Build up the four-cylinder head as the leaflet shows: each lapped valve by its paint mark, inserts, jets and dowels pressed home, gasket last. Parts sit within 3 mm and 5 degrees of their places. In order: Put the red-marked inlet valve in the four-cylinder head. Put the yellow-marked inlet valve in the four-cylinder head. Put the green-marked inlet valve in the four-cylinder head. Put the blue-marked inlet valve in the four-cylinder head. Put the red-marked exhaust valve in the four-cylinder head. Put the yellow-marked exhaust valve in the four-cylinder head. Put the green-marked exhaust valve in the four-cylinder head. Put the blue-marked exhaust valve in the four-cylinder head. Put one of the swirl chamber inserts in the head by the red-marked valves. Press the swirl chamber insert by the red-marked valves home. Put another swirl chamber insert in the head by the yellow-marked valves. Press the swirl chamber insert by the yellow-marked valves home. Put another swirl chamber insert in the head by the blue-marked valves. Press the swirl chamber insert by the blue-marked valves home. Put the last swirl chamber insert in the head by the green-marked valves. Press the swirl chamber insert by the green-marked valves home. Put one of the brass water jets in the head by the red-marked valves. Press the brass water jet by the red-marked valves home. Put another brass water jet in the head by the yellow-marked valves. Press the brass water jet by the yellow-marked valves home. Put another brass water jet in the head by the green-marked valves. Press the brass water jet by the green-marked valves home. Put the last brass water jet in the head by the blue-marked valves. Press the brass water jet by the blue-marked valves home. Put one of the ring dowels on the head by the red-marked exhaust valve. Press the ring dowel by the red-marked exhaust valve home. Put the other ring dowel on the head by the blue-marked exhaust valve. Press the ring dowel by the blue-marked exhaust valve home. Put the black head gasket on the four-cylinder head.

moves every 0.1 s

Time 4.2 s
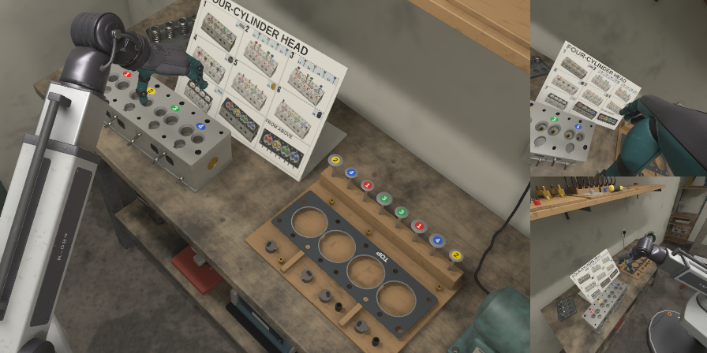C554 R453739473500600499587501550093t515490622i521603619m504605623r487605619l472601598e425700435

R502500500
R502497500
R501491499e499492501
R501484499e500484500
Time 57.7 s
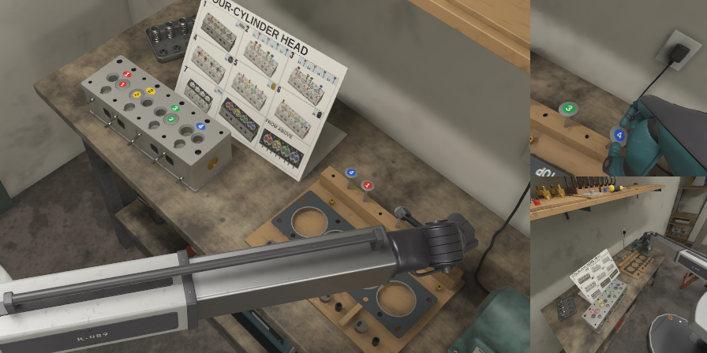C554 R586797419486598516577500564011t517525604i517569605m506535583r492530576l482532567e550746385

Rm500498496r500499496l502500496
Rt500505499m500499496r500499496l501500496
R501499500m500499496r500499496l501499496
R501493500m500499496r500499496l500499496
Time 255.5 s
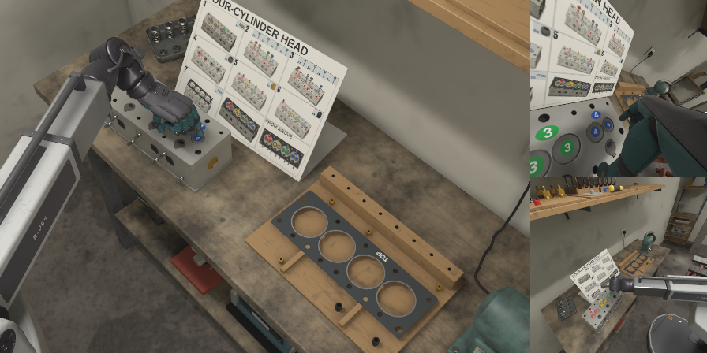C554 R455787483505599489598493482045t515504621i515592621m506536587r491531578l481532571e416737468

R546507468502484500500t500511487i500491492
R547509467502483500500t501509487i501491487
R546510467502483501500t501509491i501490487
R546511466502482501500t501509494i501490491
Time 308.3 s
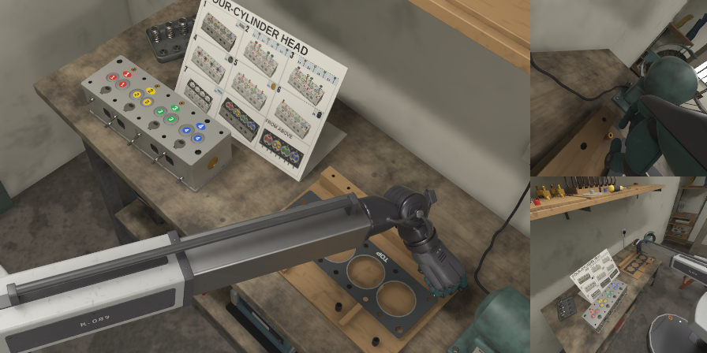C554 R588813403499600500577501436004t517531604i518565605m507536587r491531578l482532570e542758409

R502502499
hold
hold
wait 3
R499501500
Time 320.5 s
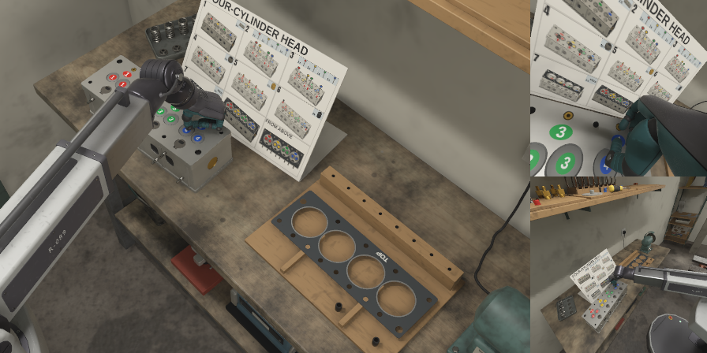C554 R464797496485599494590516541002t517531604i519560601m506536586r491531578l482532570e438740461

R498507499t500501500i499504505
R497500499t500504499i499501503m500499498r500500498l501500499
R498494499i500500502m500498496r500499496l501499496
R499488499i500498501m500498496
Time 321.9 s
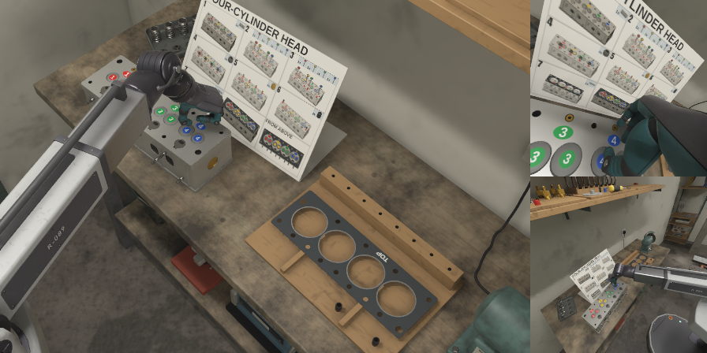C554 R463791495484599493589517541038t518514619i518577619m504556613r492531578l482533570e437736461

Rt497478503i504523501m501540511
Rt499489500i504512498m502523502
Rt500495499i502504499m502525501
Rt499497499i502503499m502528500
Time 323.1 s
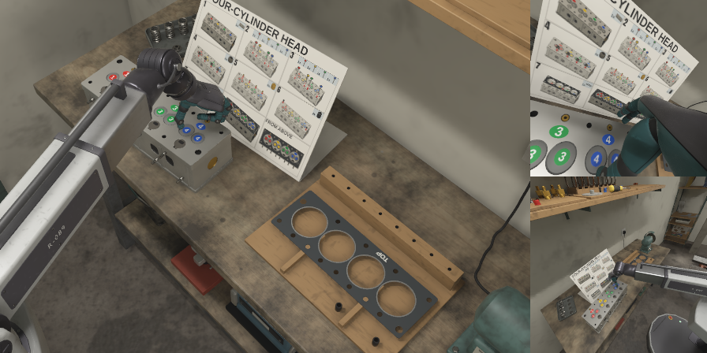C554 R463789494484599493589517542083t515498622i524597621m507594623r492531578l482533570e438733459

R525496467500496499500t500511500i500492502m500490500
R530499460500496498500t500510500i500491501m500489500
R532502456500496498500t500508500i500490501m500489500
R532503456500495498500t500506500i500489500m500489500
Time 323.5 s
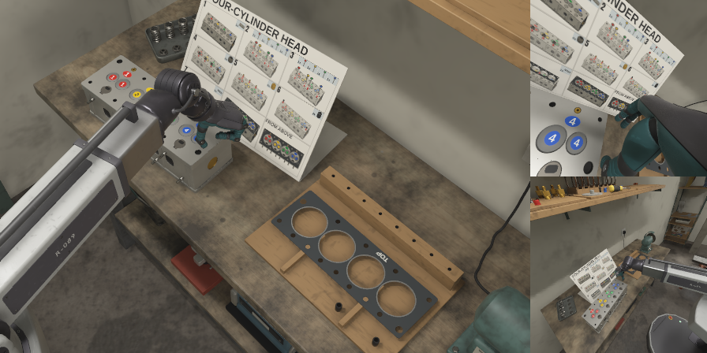C554 R476787477487599492587515547056t515512622i524585623m506580623r491531578l482533570e447733443

R532504456500495497500t500505500i500490500m500489500
R532505456499495497500t500505500i500491500m500489500
R532506456499494497500t500506500i500491500m500495500
R532506456500494497500t500507500m500496500
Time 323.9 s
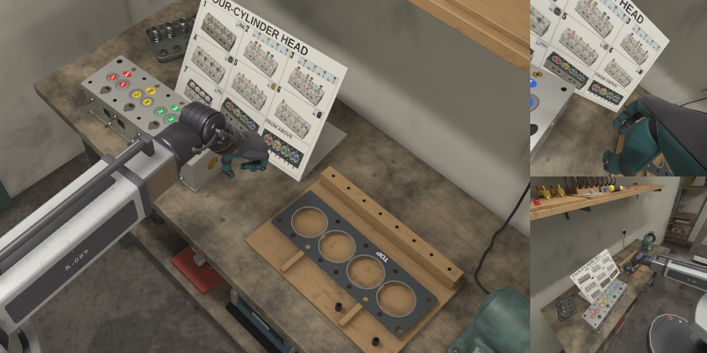C554 R489789458492599491583512555037t515518622i524573623m506568623r491531578l482533570e456735426

R531507456500495497500t500508500i500493500
R532508456500495497500t500505500
R531508457500494497500t500505500
R532508456500494497500t500502499i500498499m500499499
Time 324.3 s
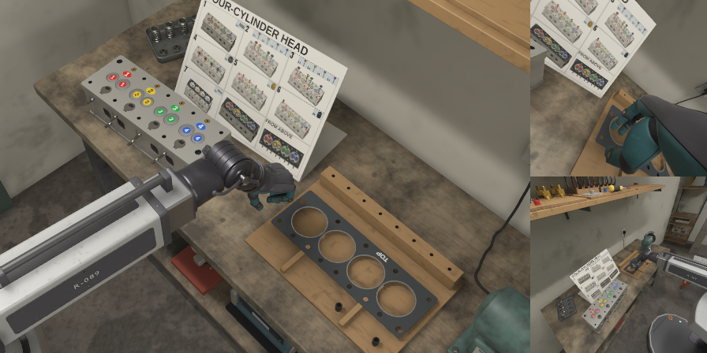C554 R503793440497600491578508562026t515525622i524566623m506566623r492531578l482533570e465738409

R532509456500495497500t500507498i499496499m500497499r500499497l501499498
R531510457500495497500t500503500i500500499m500501500r500500499l500500501
R531511456500494497500i500501500m500501500l500500501
R531511456500495497500r500500501
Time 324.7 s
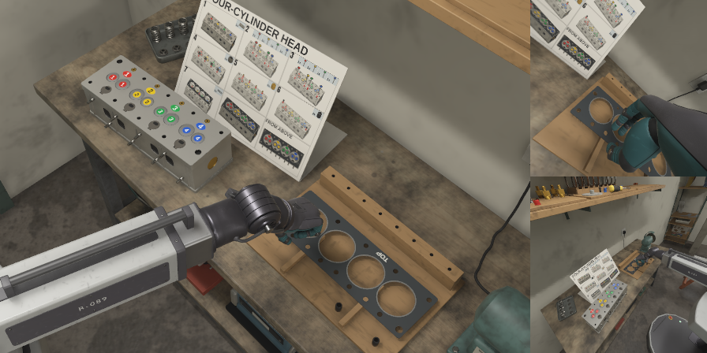C554 R516797421501600492573505568021t515530622i524565622m506566623r492531578l482532570e476742392

R531512457500495497500
R531513458500495497500
R531515458500495498500
R529515460500496498500
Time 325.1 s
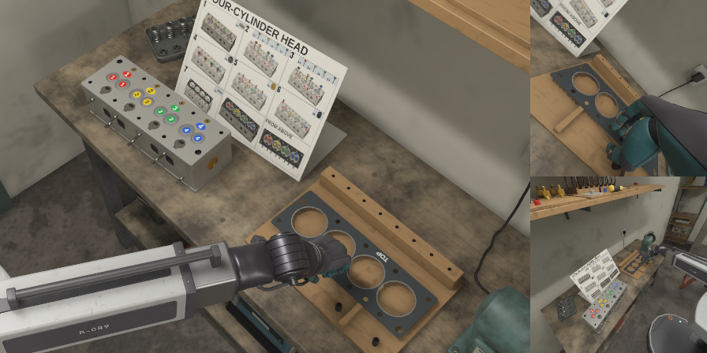C554 R529802403505600493567501574022t515529622i524566623m506566622r492531578l482532571e487748376

R524515467500497498500
R517514476499498499500
R510511487499499499500
R505507494500499499500
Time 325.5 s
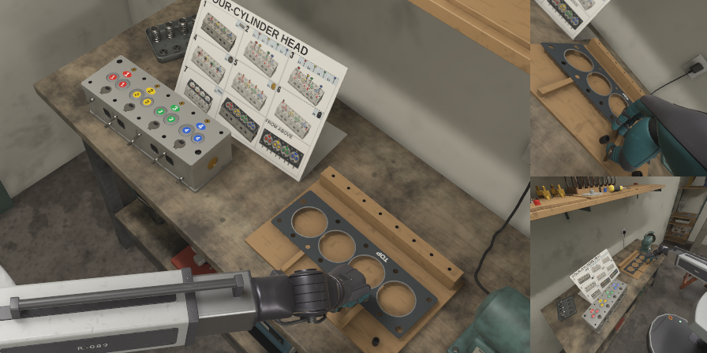C554 R536808392507600493565500576022t515529622i524566623m506566622r492531578l482532571e494753367

hold
hold
hold
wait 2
R500501501
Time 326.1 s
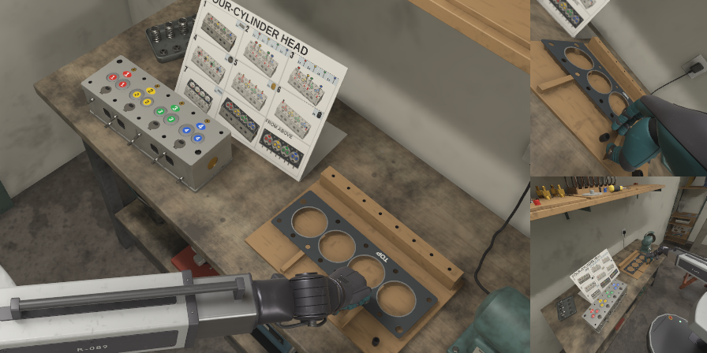C554 R537809391508599494564500577022t515529622i524566623m506566622r492531578l482532571e494753366

hold
hold
hold
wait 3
R500508502
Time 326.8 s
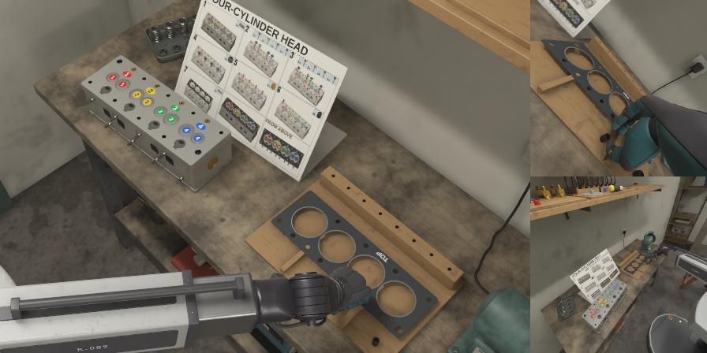C554 R537809392508599494564500577022t515529622i524566623m506566622r492531578l482532571e494754366

R499515504
R500514503
R501509501
hold
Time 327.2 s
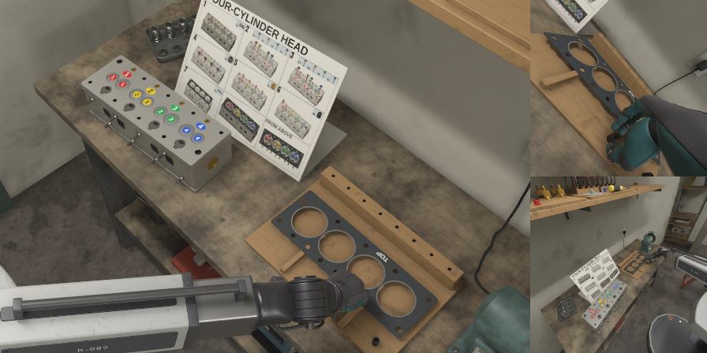C554 R537815393508599493564500577022t515529622i524566623m506566622r492531578l482532571e494758367

hold
R500500500
hold
Rt500503500
Rt500506500i500497501m500496501
hold
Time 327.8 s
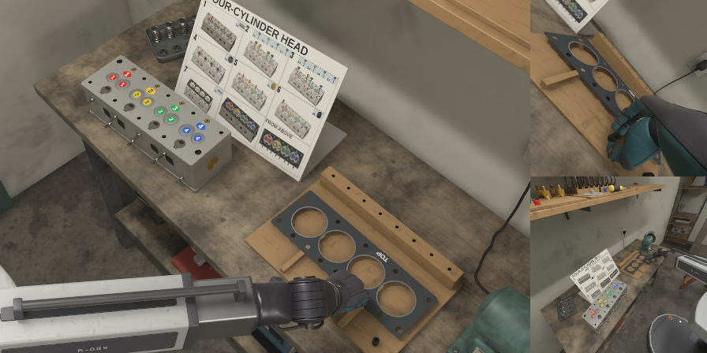C554 R536815392508599494564500577019t515532622i524565623m506565623r492531578l482532571e494758367

Rt500505500i500496500m500496500
Rt500504500i500495499m500494500
Rt500505500i500495499m500494500
Rt500505500i500496499m500495500
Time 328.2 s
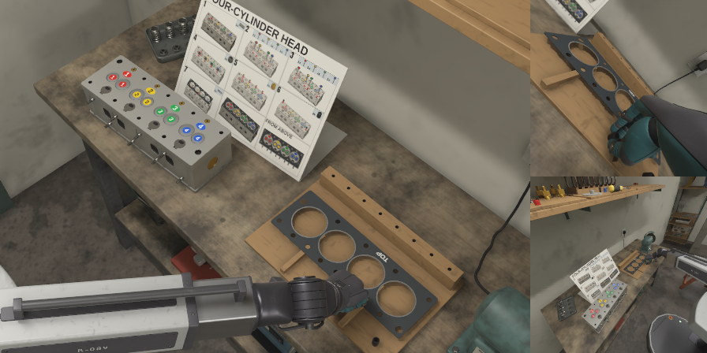C554 R536815392508599494564500577008t515536623i524560622m506559623r492531578l482532571e494758367

Rt500503498i500502500m500499499
Rt500507497i499500500m500497498r500499497l501500498
Rr500499496l502499496
Rt500504499r500499496
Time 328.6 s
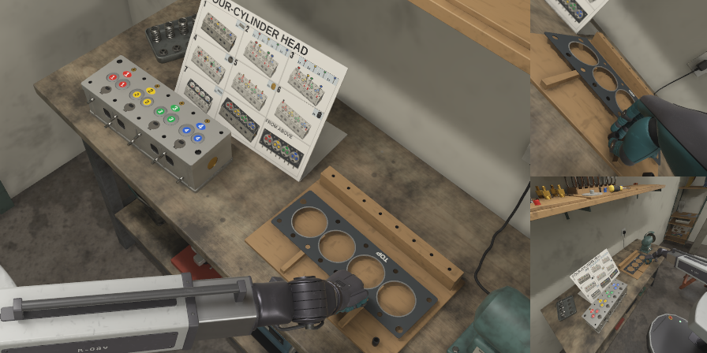C554 R536815392508599494564500577007t516538622i524561623m507559623r492531577l482532569e494758367

Ri500498500r500499496l501499496
Rr500499496
Rr500499496
hold
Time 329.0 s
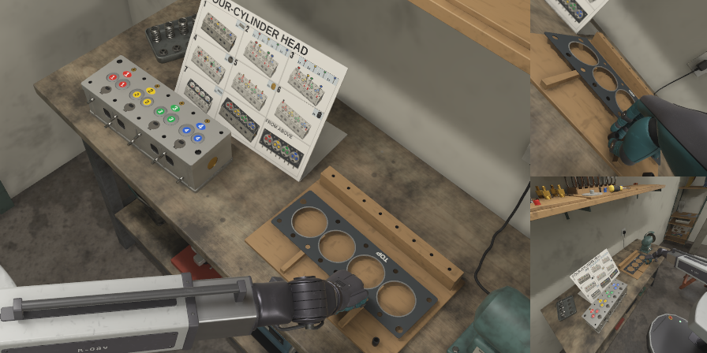C554 R536815393508599494564500577007t515537622i524561623m507559623r492529573l483531564e494758367

R501499501
R500492502
R498484505
R491479515
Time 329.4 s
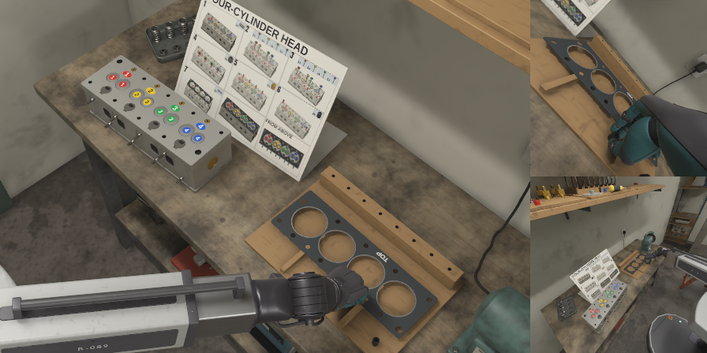C554 R536812393508599494564500576007t515537622i524561623m507559623r492529572l483531564e493755368

R484477527
R478478536
R475480541
R473484543t500505498r500500498l501501500
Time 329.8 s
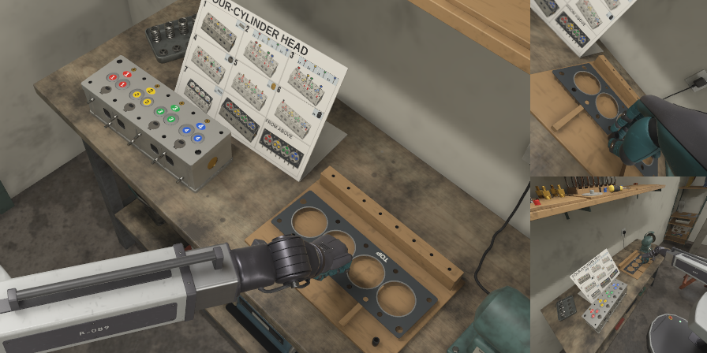C554 R527802408508599493564500576007t515537622i524561623m507559623r492529572l483531564e485747379

R472485543t500506498l501500499
R471487543i500498500r500500497
R470489543l501500499
R470489543r500500497
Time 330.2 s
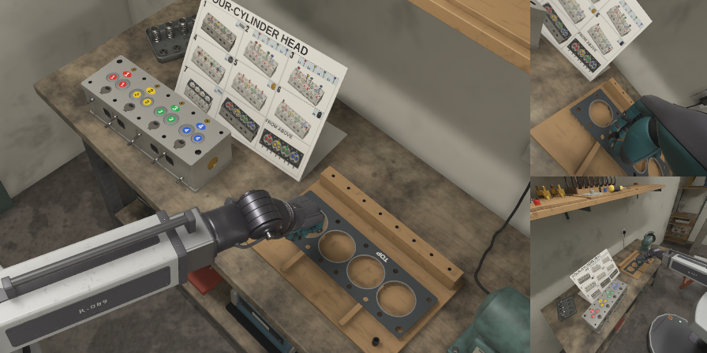C554 R514796426508599493565500576007t515538622i524561622m507559623r492529570l483531562e473742394

R470490543
R470491543
R470492543
R469493542
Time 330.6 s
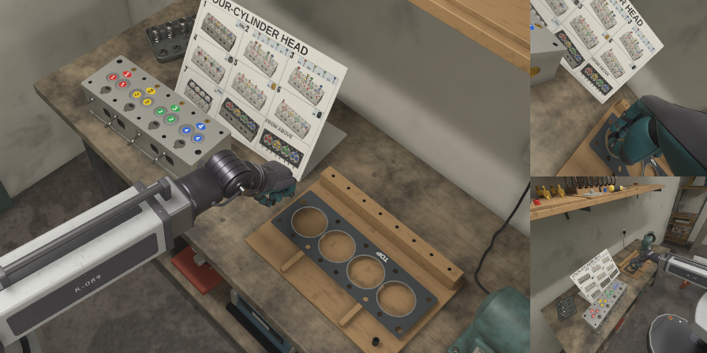C554 R501792445509599493565500576007t515538622i524560622m507559623r492529569l483531562e462739409

R468493543
R468494542
R468494542
R468494541501500501500
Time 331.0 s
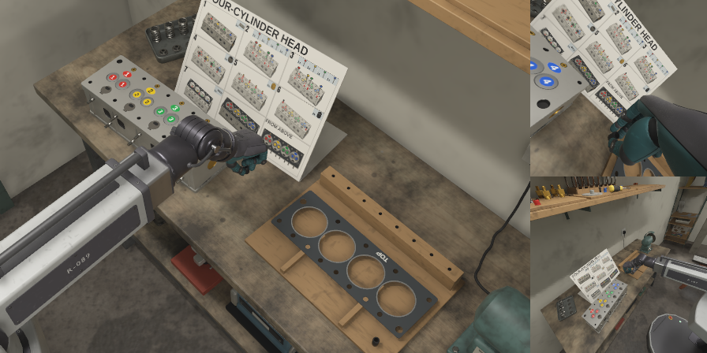C554 R488789461509599492565500576007t515538622i524560622m507559623r492529569l483531562e451737424

R467495541
R467496541
R466496541
R466496540
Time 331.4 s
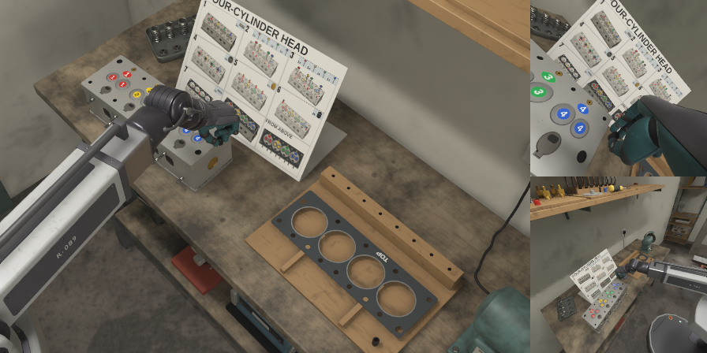C554 R472787482508599493565500576007t515538622i524560622m507559623r492529569l483531562e440735440

R466497540
R466497540
R466497539
R465498539
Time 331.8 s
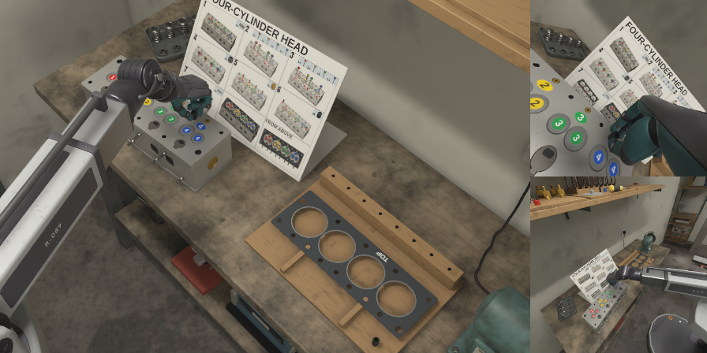C554 R456786499508599493565500576007t515538622i524560622m507559623r492529569l483531562e428734456

R465498539
R464498539
R463499539
R464499538
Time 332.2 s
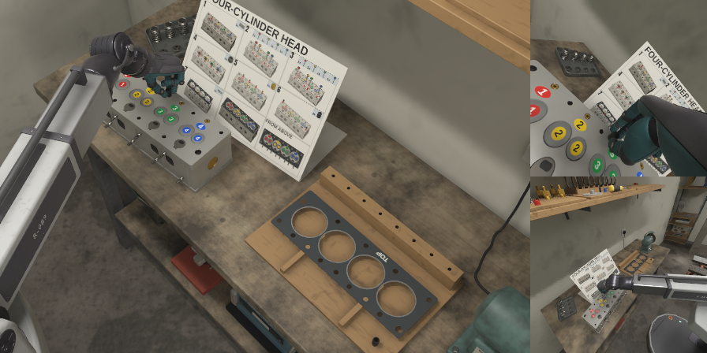C554 R440785516508599493565500576007t515538622i524560622m507559623r492529569l483531562e415734472

R464500538
R463500537
R462501537
R463502537
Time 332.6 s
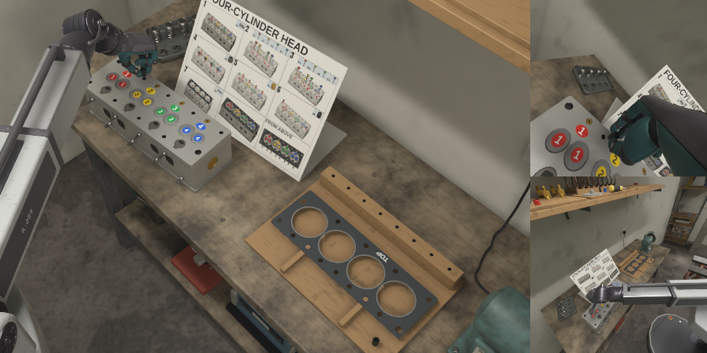C554 R424786532509599493565500576007t515538622i524560622m507559623r492529569l483531562e402734487

R464503535
R470504528
R477504521
R487504513
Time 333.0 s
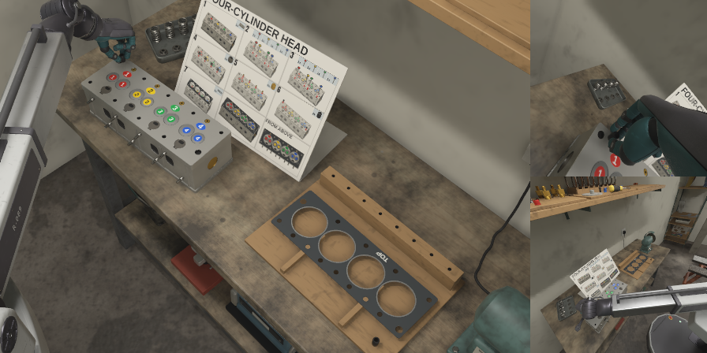C554 R410787545509599493565500576007t515538622i524560622m507559623r492529569l483531562e390735500

R494504506
hold
R501500500
hold
hold
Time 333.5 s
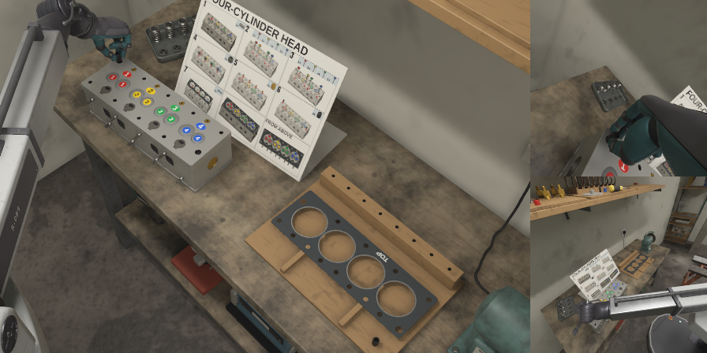C554 R408788547508599493565500576007t515538622i524560622m507559623r492529569l483531562e389736501

hold
hold
R502499499
R503499499
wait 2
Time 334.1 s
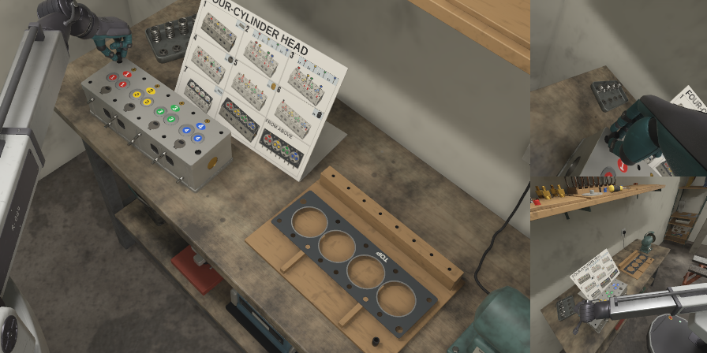C554 R409788547508599493565500576007t515538622i524560622m507559623r492529569l483531562e389736501

Rt501505498m499496498r499500497
hold
hold
hold
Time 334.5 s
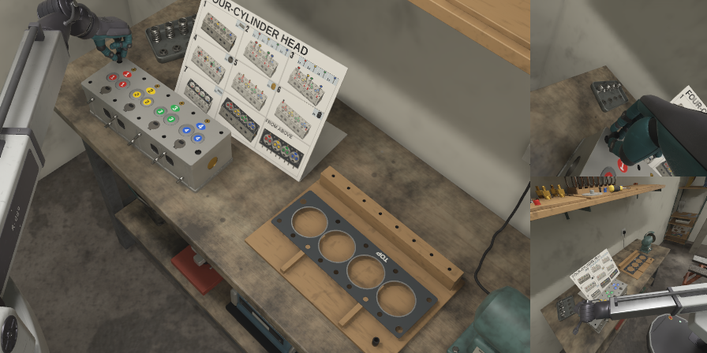C554 R409788547508599493565500576007t516538622i524560622m506558623r492529569l483531561e389736501

hold
R500501499
R499502498
R500502498
R501503499
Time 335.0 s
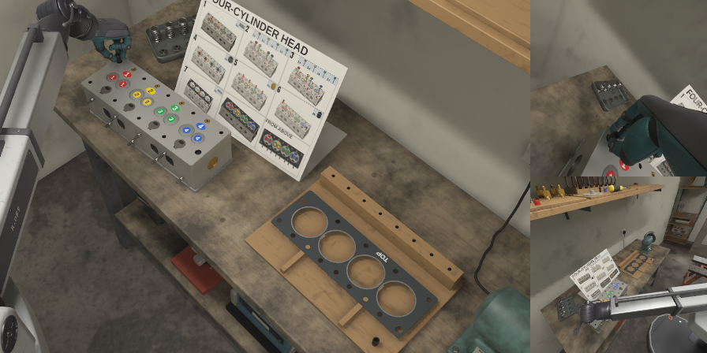C554 R408789546508599493565500576007t516538622i524560622m506558622r492529569l483531561e389737501

R501504499
R501504500
hold
R502502499t499504499i499497499l501500500
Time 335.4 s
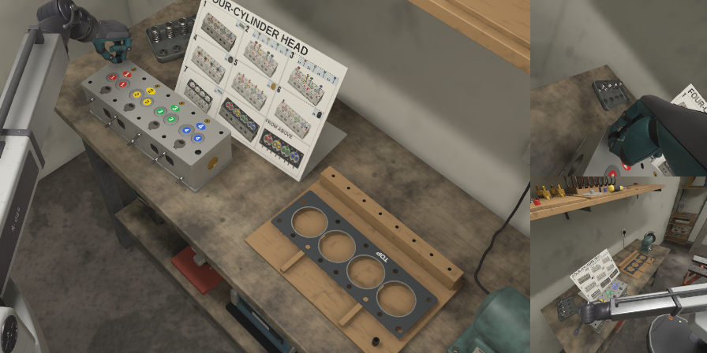C554 R408790546508599493565500576006t516538622i524561622m506558622r492529569l483531561e389738501

hold
hold
R501501500
hold
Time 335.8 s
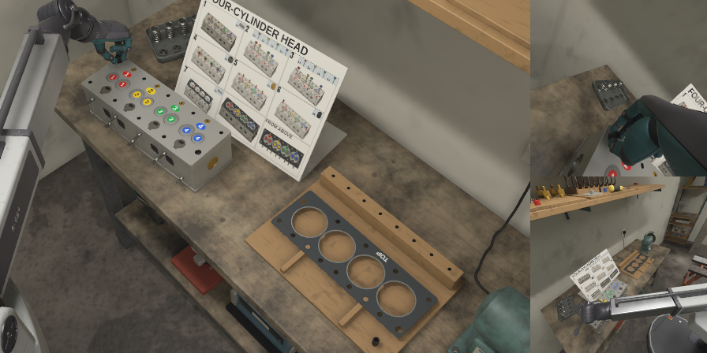C554 R408790546508599493565500576006t515538622i524560622m506558622r492529568l483531561e389738501

hold
hold
hold
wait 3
Rt500502499i500499500m500499500r500500499
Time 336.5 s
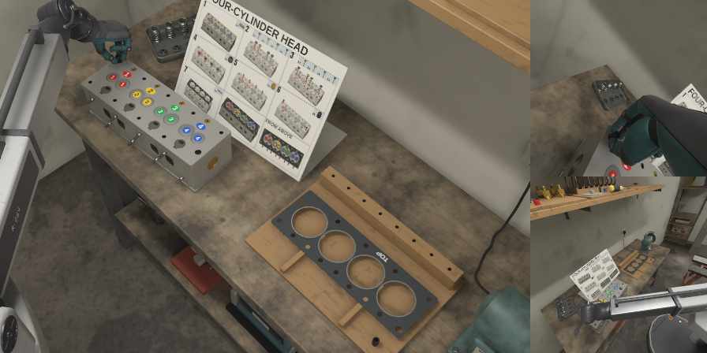C554 R408790546508599493565500576006t515538622i524560622m506558622r492529568l483531561e389738501

Rt501500500i500501500m500499500r500499500l501500500
Rt500499500m500501500r499500500l499500500
Rt500499500r500500499l499500500
Rt500499500i500501500m500501500r500501500l501500500
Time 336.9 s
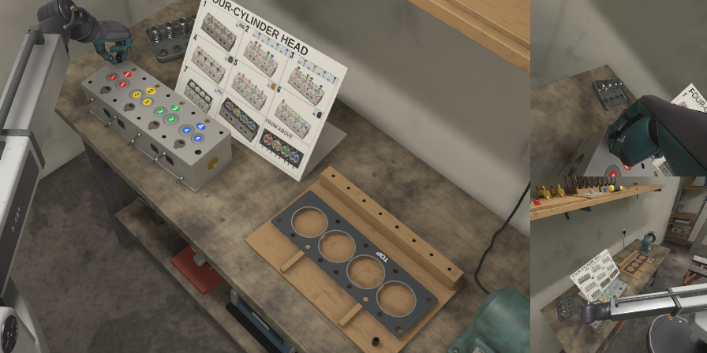C554 R408791546508599493565500576009t515537622i524562622m506560623r492529568l482531560e389738501

Rt500498500i500501500m500501500l501500500
Rt500495500i500505500m500506500l501500501
Rt500493500i500507500m500507500r500501503l500501505
Rr499501506l500501506
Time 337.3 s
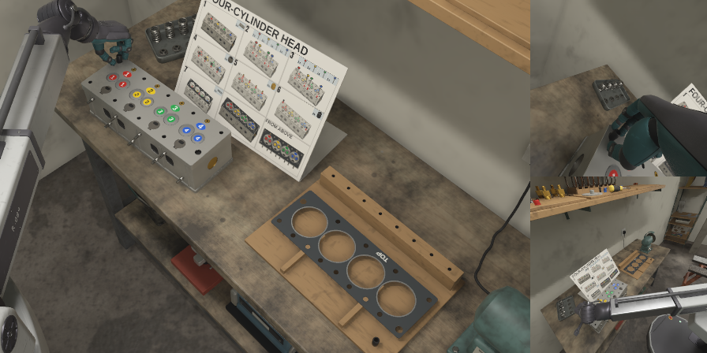C554 R408791546508599493565500576018t515532622i524566622m506564623r492530570l483531562e389738501

Rm501502500r499501507
Ri500500501l500501504
Rr500501503
Ri500498500l500501502
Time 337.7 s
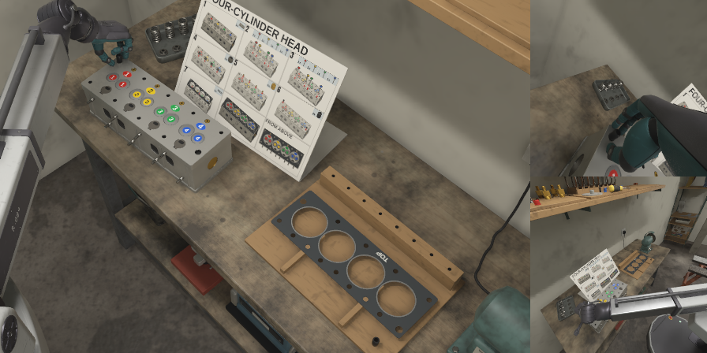C554 R408791546508599493565500576023t515529622i524569623m507567623r491531577l482532567e389738501

Ri500497500l500501502
Rl500500503
R503499499l500500502
R505498498
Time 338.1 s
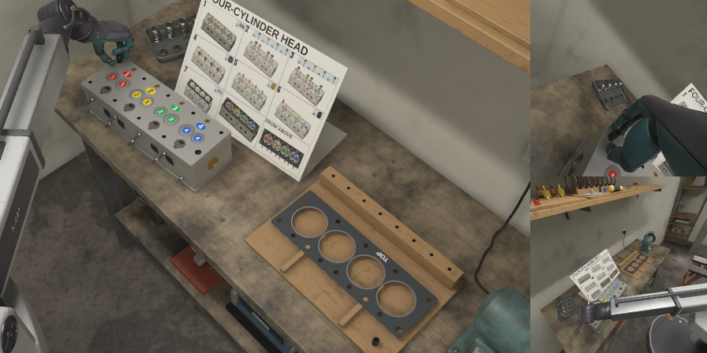C554 R409791546508599493565500576022t515529622i524566623m507567623r491531578l482532570e389738501

R507497498l500500501
R508496498
R506497497
R502499497
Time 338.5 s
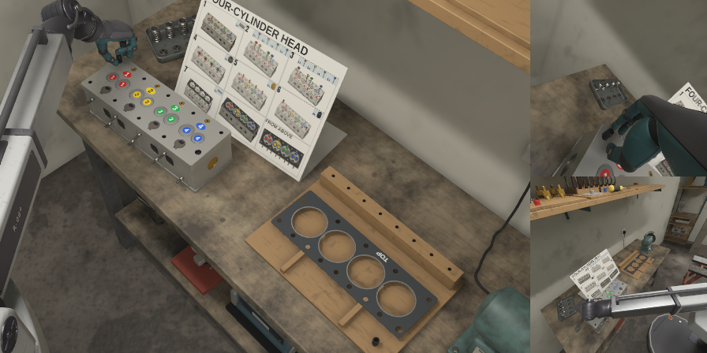C554 R411789545508599493565500576022t515529622i524566623m507567623r491531578l482532570e391737500

R499499497
R498498498
R499497498
R500497498
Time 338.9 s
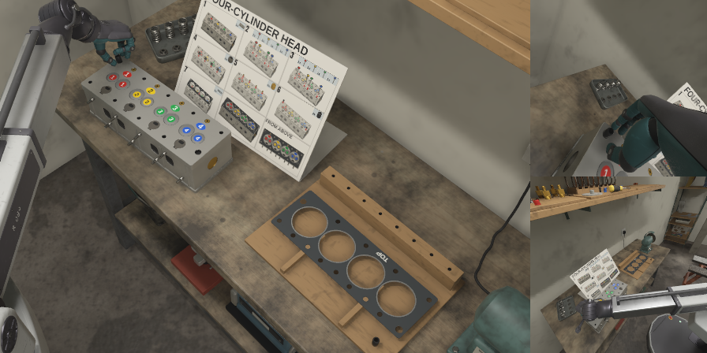C554 R410789544508599493565500576022t515529622i524566623m507567623r491531578l482532570e390737499

R500498498
hold
R501499499
hold
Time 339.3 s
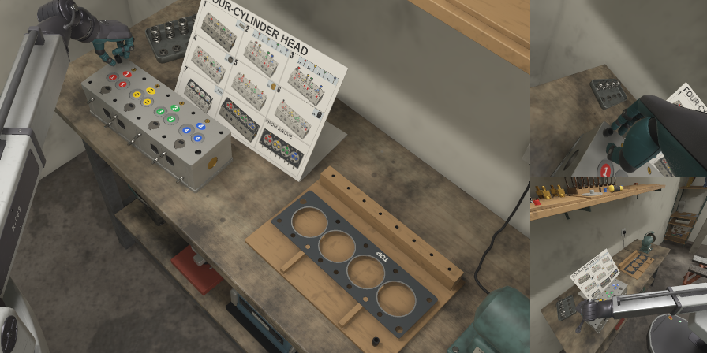C554 R410788544508599493565500576022t515529622i524566623m507567623r491531578l482532570e390736498

R502499500
R503500501
R502500503
R498500505
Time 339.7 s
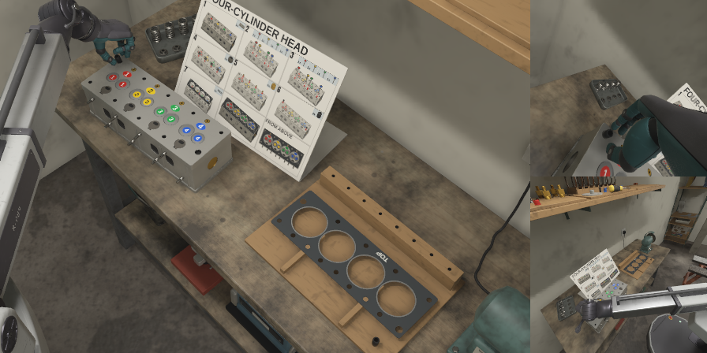C554 R410788545508599493565500576022t515529622i524566623m507567623r491531578l482532570e390736499

R496499505
R498499503
R500499501
hold
hold
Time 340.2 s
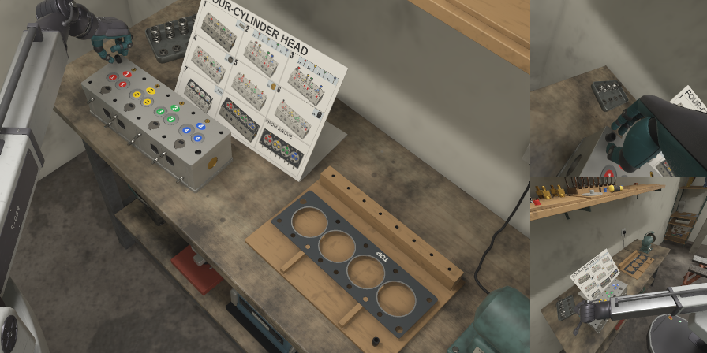C554 R408788546508599493565500576022t515529622i524566623m507567623r491531578l482532570e389736501

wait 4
R503497502501500500500
R505494505502500499500
R509495509504500497500
R511497511506500495500
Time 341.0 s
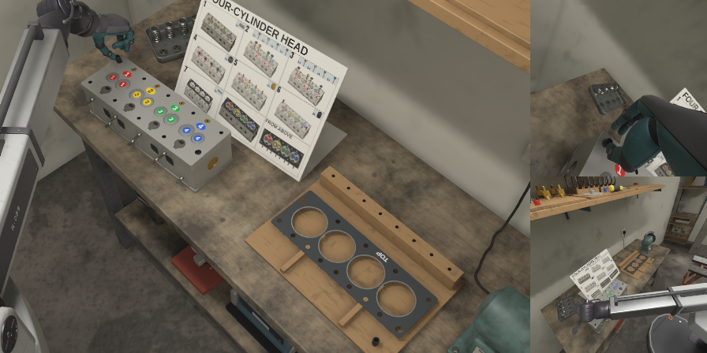C554 R410787549510599496565496576022t515529622i524566623m507567623r491531578l482532570e389736502

R508500508
hold
R502502500
R502504500
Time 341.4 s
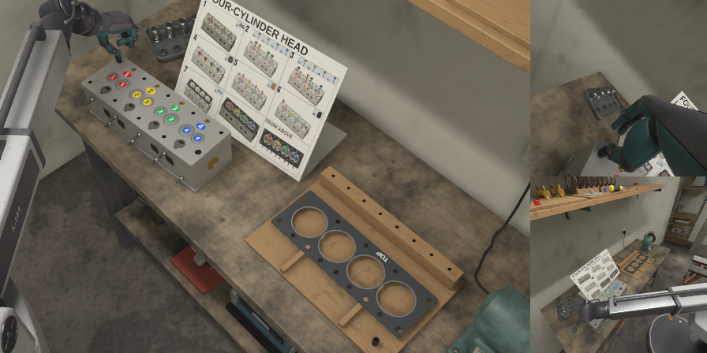C554 R412787551513599500564492576022t515530622i524566623m507567623r491531578l482532570e390737502

R502505500
R501505500t501498501
R500504501
R499505501t502497501
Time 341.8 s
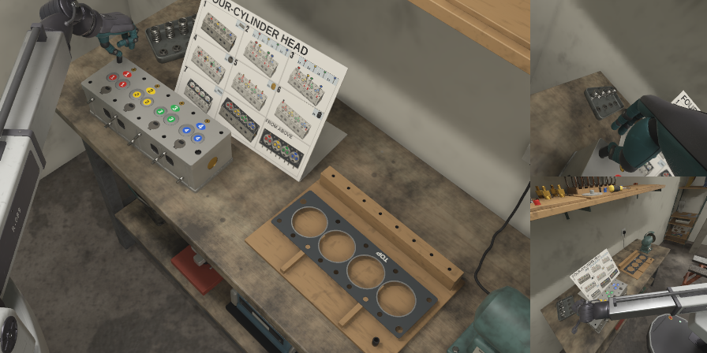C554 R412788551514599500564492576020t513531621i524566623m507567623r491531578l482532570e390738503

R500505499t503496501
R501505497t504495502
R503505497t505494502
R504505499t505493503
